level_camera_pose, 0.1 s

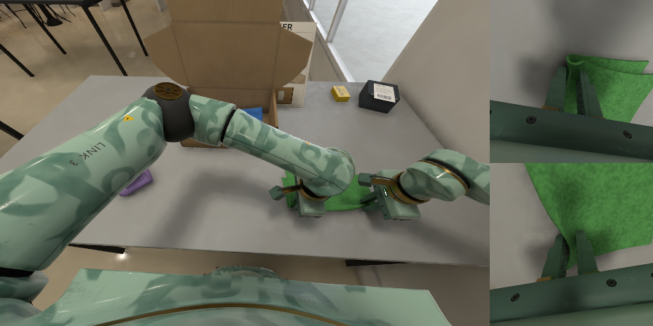R 354 460 163, 1 100 9, 5 -9 99, 14. L 154 460 167, 2 100 7, 5 -7 100, 15. Base. Head 3 56. Camera 476, 0 83 56, 100 0 0
R588615291501600509505491599014 L538615292502600507505493600015 B500500500 E500500

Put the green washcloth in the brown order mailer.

R589616291501600509505491599011 L538616293501600507505493600012
